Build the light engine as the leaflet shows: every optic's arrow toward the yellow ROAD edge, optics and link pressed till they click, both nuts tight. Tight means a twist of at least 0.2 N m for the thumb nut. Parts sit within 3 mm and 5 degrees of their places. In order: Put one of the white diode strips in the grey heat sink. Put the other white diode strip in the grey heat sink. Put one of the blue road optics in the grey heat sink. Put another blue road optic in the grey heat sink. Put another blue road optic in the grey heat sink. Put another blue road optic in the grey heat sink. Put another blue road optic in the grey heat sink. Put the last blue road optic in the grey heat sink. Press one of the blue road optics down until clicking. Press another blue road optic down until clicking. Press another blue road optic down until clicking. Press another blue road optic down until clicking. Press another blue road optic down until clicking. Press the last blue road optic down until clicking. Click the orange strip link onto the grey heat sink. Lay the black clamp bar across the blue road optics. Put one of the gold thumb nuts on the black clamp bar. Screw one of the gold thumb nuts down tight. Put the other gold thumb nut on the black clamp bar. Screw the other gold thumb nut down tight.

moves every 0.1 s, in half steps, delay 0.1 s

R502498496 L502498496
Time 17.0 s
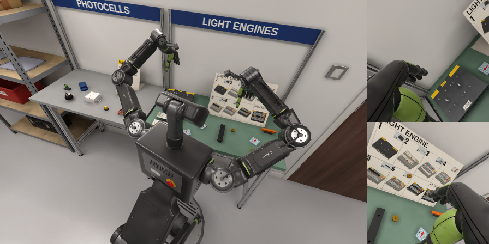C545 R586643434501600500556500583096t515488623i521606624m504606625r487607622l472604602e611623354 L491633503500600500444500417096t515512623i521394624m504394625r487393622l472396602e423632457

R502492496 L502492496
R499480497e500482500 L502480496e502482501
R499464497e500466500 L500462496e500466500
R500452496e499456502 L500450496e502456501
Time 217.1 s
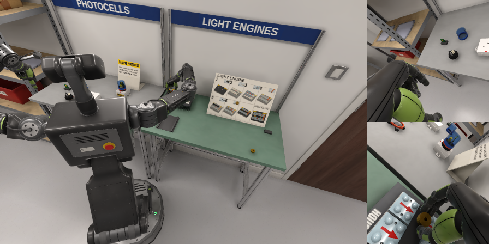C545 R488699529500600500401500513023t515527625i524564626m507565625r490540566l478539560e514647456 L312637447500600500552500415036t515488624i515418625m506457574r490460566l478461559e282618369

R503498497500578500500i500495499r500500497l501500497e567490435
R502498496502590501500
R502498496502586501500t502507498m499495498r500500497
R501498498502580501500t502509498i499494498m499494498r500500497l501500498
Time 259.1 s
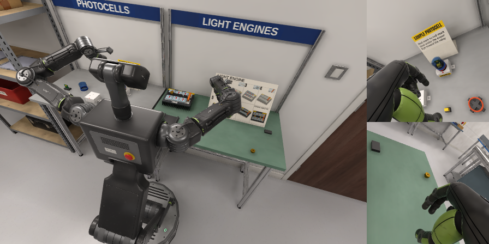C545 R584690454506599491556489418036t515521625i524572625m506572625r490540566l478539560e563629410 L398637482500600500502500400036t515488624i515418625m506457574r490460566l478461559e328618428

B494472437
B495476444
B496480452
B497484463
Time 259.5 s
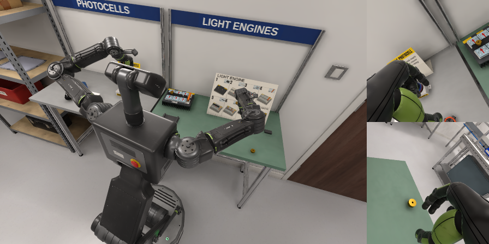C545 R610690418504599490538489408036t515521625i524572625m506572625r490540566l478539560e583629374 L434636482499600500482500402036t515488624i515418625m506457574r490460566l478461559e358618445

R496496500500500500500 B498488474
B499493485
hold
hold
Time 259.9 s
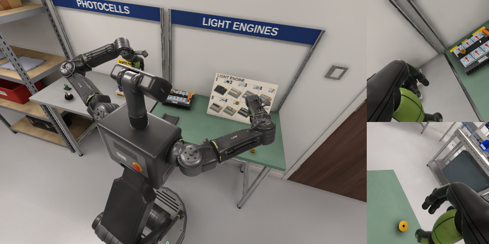C545 R616690407504599490533490406036t515521625i524572625m506572625r490540566l478539560e586629366 L443636481499600500476500403036t515488624i515418625m506457574r490460566l478461559e366618448

hold
hold
hold
R502500496
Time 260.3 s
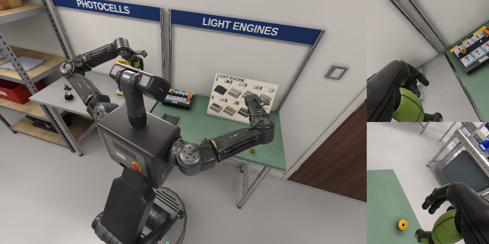C545 R615690408504599490534489406036t515521625i524572625m506572625r490540566l478539560e586629366 L442637482500600500477500403036t515488624i515418625m506457574r490460566l478461559e366618448

hold
hold
hold
R501510494502484501500t500499500i500501500m500501500e504492486
R503524488506468502500e509484469
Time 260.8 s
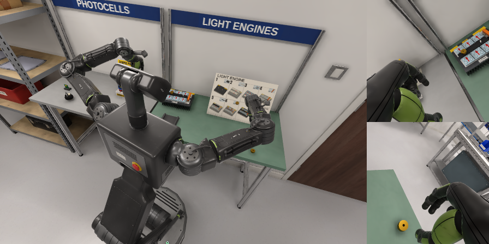C545 R615690408504599490535490407036t515521625i524572625m506572625r490540566l478539560e586628365 L442637481500600500477500403036t515488624i515418625m506457574r490460566l478461559e366618448

R503534484507460503500
R503538482507456505500
R503540482507452505500
R503538484507452505500
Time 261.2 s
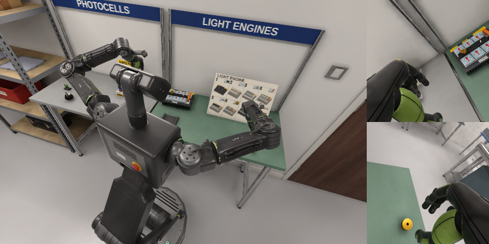C545 R616698405503600496562495422038t515520625i524573625m506573625r490540566l478539560e590628354 L442637481500600500476500403036t515488624i515418625m506457574r490460566l478461559e366618448

R502532486505458504500
R503526488503468503500
R501514494501482503500
R499504497
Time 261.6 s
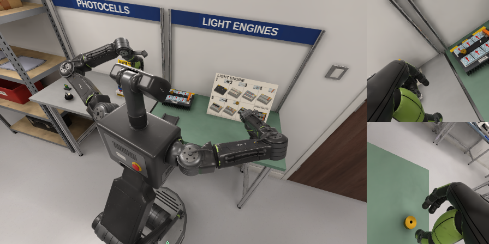C545 R617705403501600500581499441038t515520625i524573625m506573625r490540566l478539560e591630347 L442637481500600500477500403036t515488624i515418625m506457574r490460566l478461559e366618448

hold
hold
R503512508
R506526516501500498500
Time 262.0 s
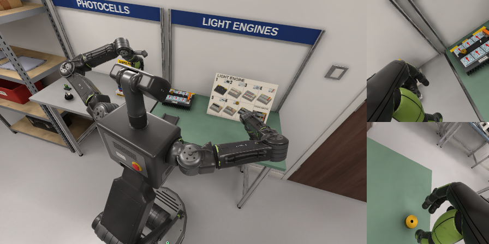C545 R617707404500600499582500443038t515520625i524573625m506573625r490540566l478539560e591631347 L442637481500600500477500403036t515488624i515418625m506457574r490460566l478461559e366618448

R505538513
R500542504
R498534499
R499522497
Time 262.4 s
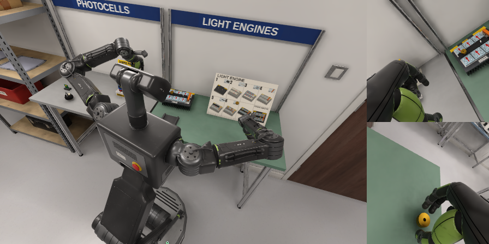C545 R617715406501600499582499443038t515520625i524573625m506573625r490540566l478539560e591635351 L442637481500600500477500403036t515488624i515418625m506457574r490460566l478461559e366618448

R499512497
hold
hold
hold
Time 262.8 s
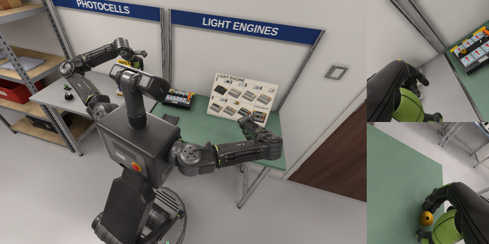C545 R617716406501600500583499444037t515521624i524573625m506573625r490540566l478539560e591636351 L442637481500600500477500403036t515488624i515418625m506457574r490460566l478461559e366618448

R500496496
R500490496t501498500
R499490497t500505500i500495500m500495500
hold
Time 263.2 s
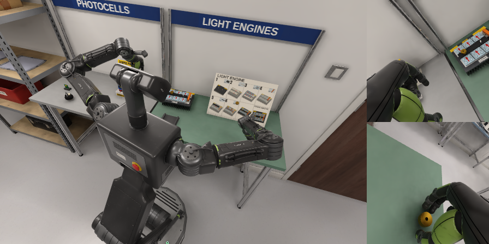C545 R618715406501600500583499444037t515521624i524573625m506572625r490540566l478539560e591635351 L442637481500600500477500403036t515488624i515418625m506457574r490460566l478461559e366618448

Rm500495500
Rt500504500i500495500m500495500
Rt500504500i500495500m500495500
Rt500504500i500495500m500495500
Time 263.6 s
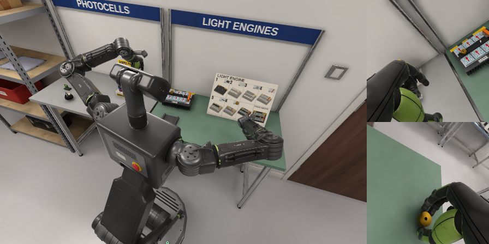C545 R617715405501600500582499443025t515526624i524567625m506566625r490540566l478539560e591635351 L442637481500600500477500403036t515488624i515418625m506457574r490460566l478461559e366618448

Rt500505500i500495500m500498500
Rt500501500i500499500
Rt500506498i499498499m500497498r500500499l501500499
Rt501511497i499496499m500494498r500500497l501500497
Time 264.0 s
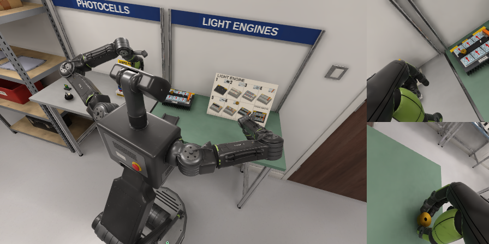C545 R617715405501600500582499443022t515528625i524564626m506565626r490540566l478539560e591635351 L442637481500600500477500403036t515488624i515418625m506457574r490460566l478461559e366618448

Rm500495498
Ri499495498m500495498r500500497
R499490497i499495498m500494498r500500497l501501497
R499476497
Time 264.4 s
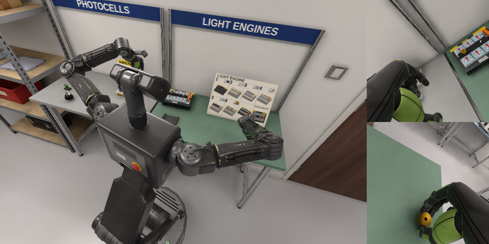C545 R617715405501600500583499444020t515529624i524564625m506564625r490540563l479539556e591635351 L442637481500600500477500403036t515488624i515418625m506457574r490460566l478461559e366618448

R501456498r500500497
R501436498r500500497l500500498e499472491
R498420499e498464488
R499410497r500501497l500500498e497462486
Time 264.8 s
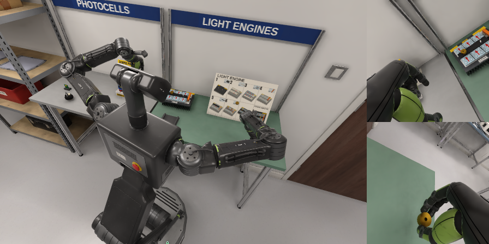C545 R617702406501600500583499444020t515529624i524563625m507564625r490540559l479540553e591629348 L442637481500600500477500403036t515488624i515418625m506457574r490460566l478461559e366618448

R499412497
R499428497
R498452499t501511497r500501499l500501499
hold
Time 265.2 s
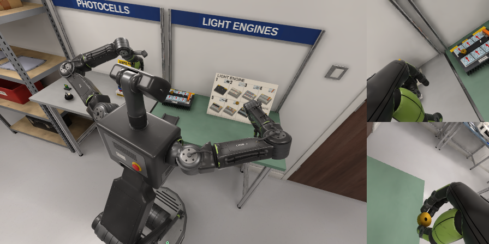C545 R617687405501600500583499444020t515529624i524563625m507564625r490541557l479540552e590624345 L442637481500600500477500403036t515488624i515418625m506457574r490460566l478461559e366618448

R501494498
Rr500501499l500501499
R499498497
hold
Rr499502499
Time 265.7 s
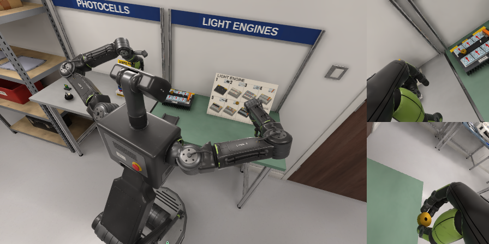C545 R617686405501600500583499444020t515529624i524564625m507564625r490542556l478542551e590623345 L442637481500600500477500403036t515488624i515418625m506457574r490460566l478461559e366618448

B500500505
B500499513
B500498522
B499497531
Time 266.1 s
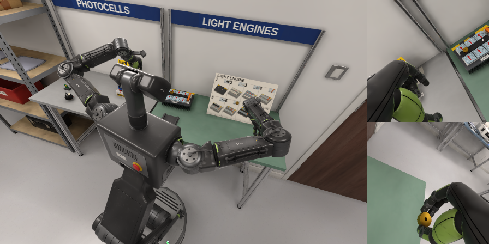C545 R616686411501600500585499447020t515529624i524564625m507564625r490543555l478542550e591624350 L438637480500600500480500402036t515488624i515418625m506457574r490460566l478461559e363618445

B499497540
B499496547
B499495554
B499495561
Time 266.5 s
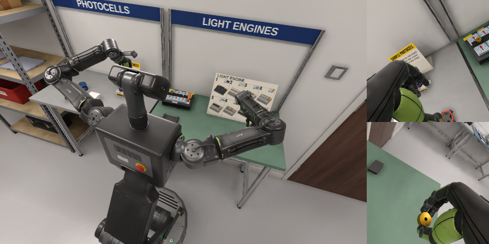C545 R608686430501600500591499459020t515529624i524564625m507564625r490543555l478542550e592624366 L422637475500600500494500400036t515488624i515418625m506457574r490460566l478461559e353618429

B499495567
B499494572
B499493576
B499493578
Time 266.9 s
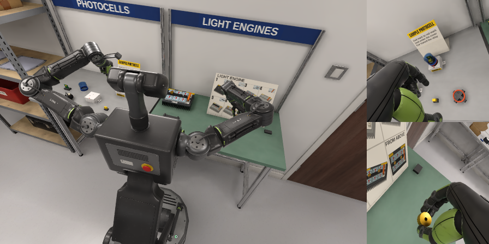C545 R591686459501600500598499480020t515529624i524564625m507564625r490543555l478542550e589624393 L400637462500600500516500401036t515488624i515418625m506457574r490460566l478461559e342618402

B499493580
B499493581
B499493581
B499494579
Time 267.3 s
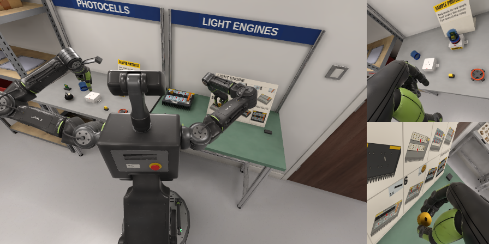C545 R568686483501600500600499501020t515529624i524564625m507564625r490543555l478542550e582624414 L381637444500600500536500407036t515488624i515418625m506457574r490460566l478461559e337618378

B499494576
B499494572
B499494568
B499495563
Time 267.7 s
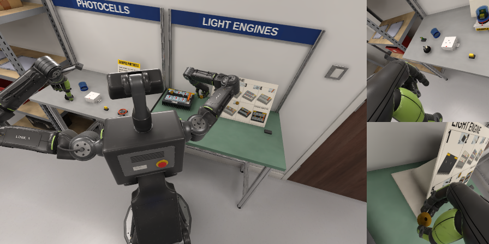C545 R535686503501600500597499526020t515529624i524564625m507564625r490543555l478542550e563624444 L364637419500600500559500419036t515488624i515418625m506457574r490460566l478461559e339618340

B499495557
B499496550
B499497542
B500497533
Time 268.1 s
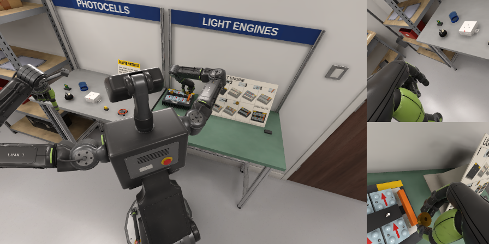C545 R515687511501600501592499540020t515529624i524564625m507564625r490543555l478542550e553624455 L357637404500600500570500428036t515488624i515418625m506457574r490460566l478461559e343618323

B500498525
B500499516
hold
hold
